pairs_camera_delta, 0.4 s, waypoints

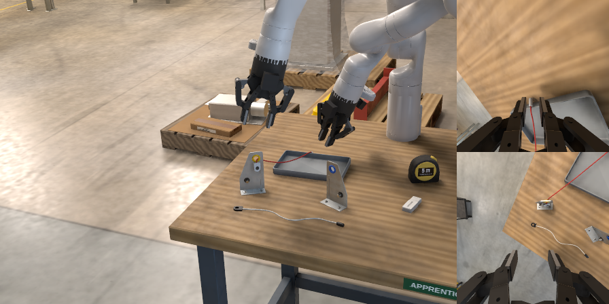R 67 -81 1359, -19 89 41, 98 14 15, 50. L 278 -45 1659, -25 77 59, 56 61 -56, 22. Camera 758, -7 -90 -43

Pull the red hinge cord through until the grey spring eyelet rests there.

R: position x=+0 y=+0 z=+0 | L: position x=+15 y=-20 z=-57 rotation rx=+2.7 ry=-1.4 rz=+1.3
